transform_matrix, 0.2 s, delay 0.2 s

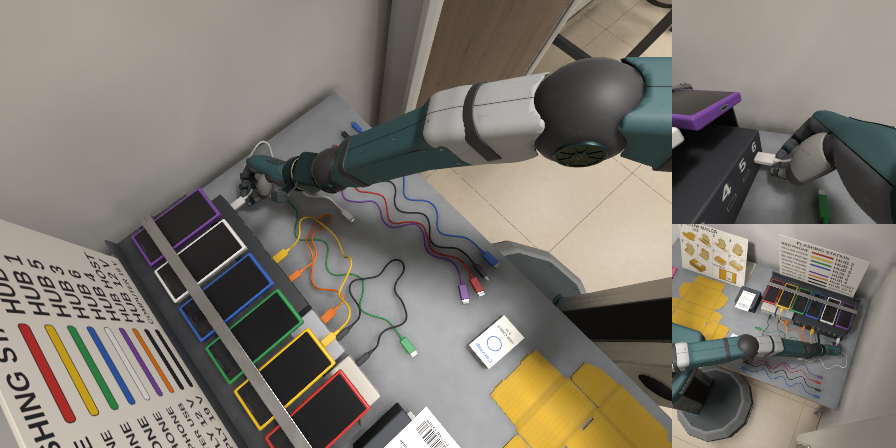R 700 461 38, 12 67 -73, 99 -14 3, 0, tips 14 36 125, 16 59 125, 6 44 74. Base. Camera 339 489 719, 26 -17 -95, -67 -74 -5
matrix: 0.083 0.989 0.118 0.700 0.729 -0.141 0.670 0.461 0.680 0.030 -0.733 0.038; gripper: 0.000; thumb: 0.014 0.036 0.125; index: 0.016 0.059 0.125; middle: 0.006 0.044 0.074
base: 0.000 0.000 0.000

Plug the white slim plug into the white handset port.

matrix: 0.089 0.988 0.126 0.701 0.728 -0.151 0.669 0.457 0.680 0.032 -0.732 0.038; gripper: 0.007; thumb: 0.015 0.031 0.125; index: 0.015 0.063 0.125
base: 0.000 0.000 -0.001
